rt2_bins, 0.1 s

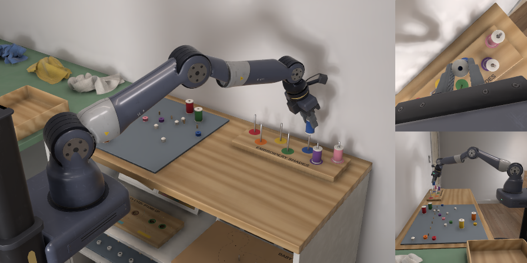R 744 -347 129, 38 -20 -90, -45 -89 1, 28. Base. Camera -700 -991 1009, 69 52 -51, 59 -80 -3

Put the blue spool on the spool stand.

0 128 128 123 128 128 128 200 128 128 128
